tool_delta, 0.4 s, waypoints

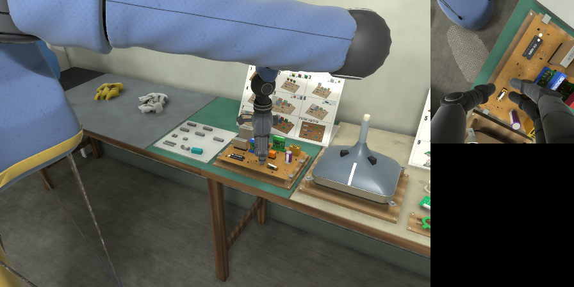R 122 670 978, 0 100 0, 9 0 100, 26, tips 0 -25 177, 15 23 178, -15 24 178. Base. Camera 1520, -3 53 85, 100 6 0

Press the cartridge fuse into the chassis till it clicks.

R501490515500500500501t500500500i500499500m500500500 B500500500
